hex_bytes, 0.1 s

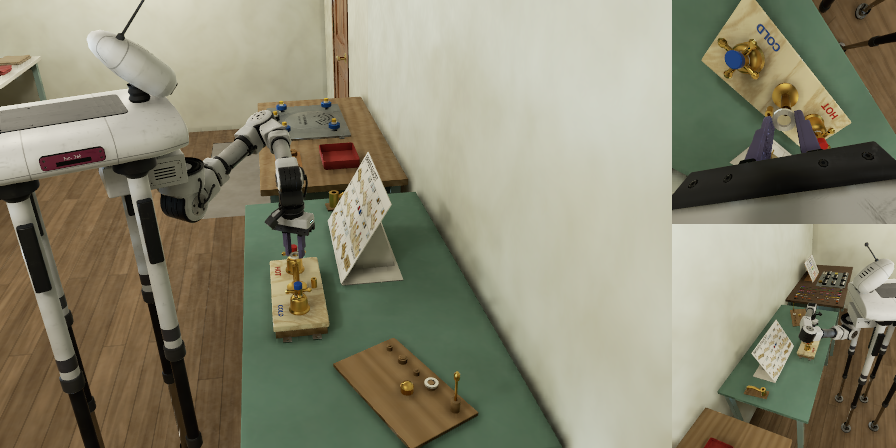R -139 858 1451, 0 100 0, -92 0 39, 30. Base. Camera 1027, -1 47 88, 100 3 0

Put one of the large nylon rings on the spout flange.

7F57FD815800800800CF1800800800
